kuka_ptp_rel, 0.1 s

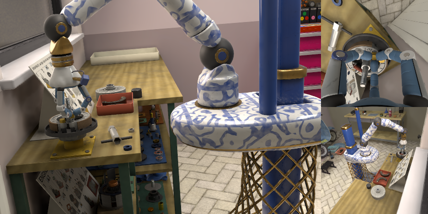R joints -7 32 17 91 -11 59 12, 529 165 920, 0 -1 -100, 97 26 0, 11, tips 0 -14 132, 11 6 132, -12 6 132. Torso joints 479. Camera 325 1209 1225, -5 -96 -28, -99 8 -7

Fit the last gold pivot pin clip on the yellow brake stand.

PTP_REL {A1 0.00, A2 0.10, A3 -0.04, A4 0.22, A5 -0.04, A6 -0.31, A7 0.03}
GRIP(0.0)
